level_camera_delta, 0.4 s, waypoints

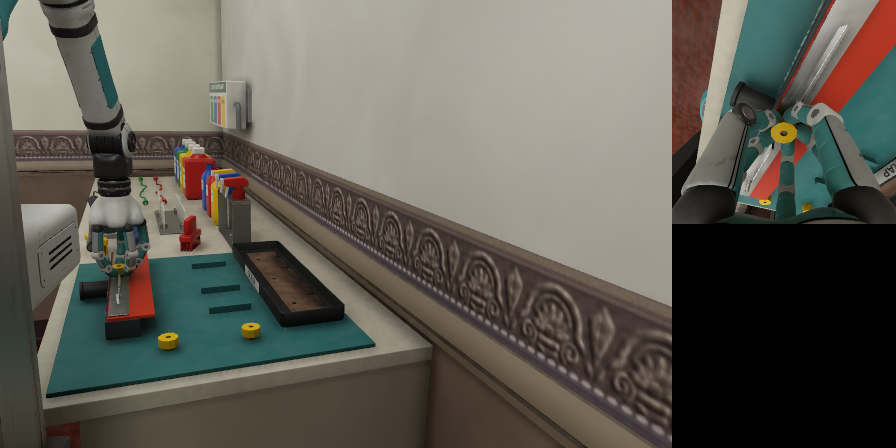R -424 341 1001, 0 100 0, 99 0 -11, 23, tips 0 -20 146, 17 -11 146, 15 13 145, -7 18 146, -19 -2 146. Camera 411, 1 23 97, 100 -3 0

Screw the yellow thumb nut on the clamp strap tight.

R500499500500549500486t501525484i474529473m471481477r504459472l538491473
